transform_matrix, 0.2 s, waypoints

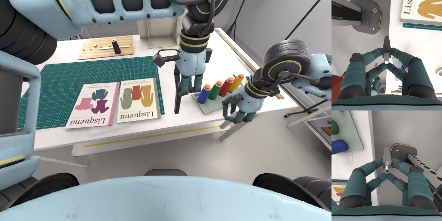R 332 -247 195, 0 1 -100, -98 -21 0, 11, tips 19 -13 131, 19 14 131, -19 6 128, -19 -6 128. L 372 -63 293, -3 -1 -100, 98 20 -3, 10, tips 19 13 131, 19 -13 130, -19 -6 128, -19 5 128. Base. Head 0 57. Camera 123 -3 557, 54 0 -84, 0 -100 0
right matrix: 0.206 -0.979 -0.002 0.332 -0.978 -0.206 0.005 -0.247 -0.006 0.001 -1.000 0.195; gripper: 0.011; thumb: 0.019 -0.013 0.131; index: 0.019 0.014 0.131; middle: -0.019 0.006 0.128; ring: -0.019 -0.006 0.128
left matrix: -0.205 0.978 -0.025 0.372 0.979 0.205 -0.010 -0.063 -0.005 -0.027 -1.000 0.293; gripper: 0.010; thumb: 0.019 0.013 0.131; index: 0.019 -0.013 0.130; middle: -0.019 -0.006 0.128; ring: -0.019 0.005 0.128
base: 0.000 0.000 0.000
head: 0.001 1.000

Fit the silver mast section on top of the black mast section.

right matrix: 0.219 -0.976 -0.002 0.332 -0.976 -0.219 0.003 -0.247 -0.004 0.001 -1.000 0.195; gripper: 0.000; thumb: 0.019 -0.002 0.127; index: 0.019 -0.004 0.123; middle: -0.019 -0.001 0.125; ring: -0.019 0.000 0.125
left matrix: -0.194 0.981 -0.028 0.372 0.981 0.194 -0.007 -0.063 -0.001 -0.029 -1.000 0.293; gripper: 0.000; thumb: 0.019 0.001 0.124; index: 0.019 0.009 0.119; middle: -0.019 0.007 0.121; ring: -0.019 -0.007 0.121
base: 0.039 -0.101 0.052
head: 0.004 0.999
